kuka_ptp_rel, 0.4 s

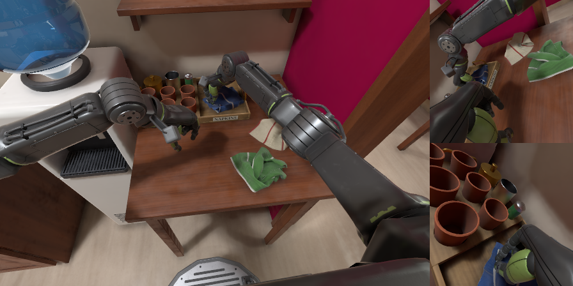R joints 67 7 -49 40 51 -57 -8, 698 -80 24, 0 -1 -100, 87 49 -1, 0, tips 13 40 123, 17 52 125, 7 45 63, -10 43 56, -22 42 51. L joints 71 35 -74 114 62 -68 27, 445 20 105, -1 0 -100, -64 77 1, 22, tips 15 -21 124, 15 -73 125, 6 -43 74, -10 -40 66, -21 -39 60. Torso joints 374. Base. Head -8 52. Camera 98 -10 536, 61 -9 -79, -14 -99 0

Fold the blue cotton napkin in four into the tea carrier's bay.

R: PTP_REL {A1 -0.05, A2 1.61, A3 0.02, A4 4.21, A5 -0.71, A6 -2.11, A7 2.08}
L: PTP_REL {A1 0.00, A2 0.03, A3 0.00, A4 0.12, A5 -0.05, A6 -0.03, A7 0.09}
